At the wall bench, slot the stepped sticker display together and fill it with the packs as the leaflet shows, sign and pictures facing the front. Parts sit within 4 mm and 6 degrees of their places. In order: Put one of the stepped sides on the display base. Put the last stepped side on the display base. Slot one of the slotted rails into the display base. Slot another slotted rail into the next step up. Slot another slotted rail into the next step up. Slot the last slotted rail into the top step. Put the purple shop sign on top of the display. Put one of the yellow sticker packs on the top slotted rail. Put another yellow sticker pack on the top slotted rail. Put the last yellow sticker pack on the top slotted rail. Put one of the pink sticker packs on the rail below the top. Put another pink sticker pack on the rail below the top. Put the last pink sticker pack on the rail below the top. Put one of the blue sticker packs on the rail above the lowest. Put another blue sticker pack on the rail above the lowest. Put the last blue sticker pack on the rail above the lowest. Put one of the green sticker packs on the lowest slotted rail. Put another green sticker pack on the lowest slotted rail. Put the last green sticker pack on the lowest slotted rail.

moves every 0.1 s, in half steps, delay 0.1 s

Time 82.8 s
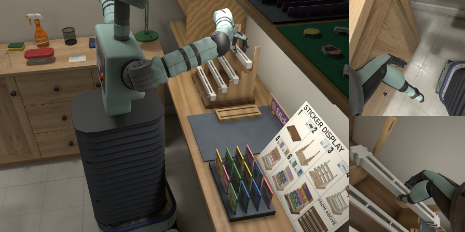C538 R577696621500600500598500518018t512525606i517555606m503555606e540648542 L421776676493582443490443419081t513510603i518411604m503410605e412656700

hold
hold
hold
hold
hold
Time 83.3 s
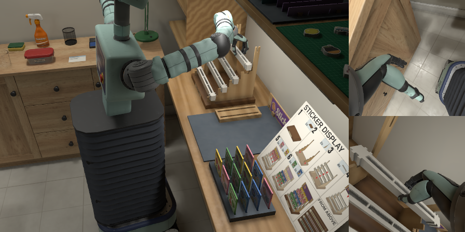C538 R577697621500600500598500517018t512525606i517555606m503555606e540648542 L421776676493582443490443419081t513510603i518411604m503410605e412656700

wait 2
R499496496
R497496494
hold
R499496496
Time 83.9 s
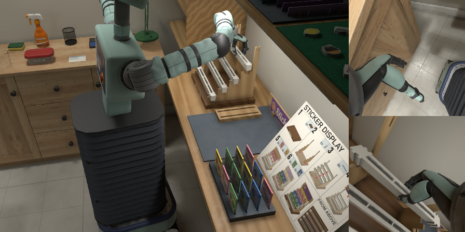C538 R577697620500600500598500518018t512525606i517555606m503555606e540648542 L421776676493582443490443419081t513510603i518411604m503410605e412656700

hold
hold
R499500499501500501500
R499506499506502503500
R497512497
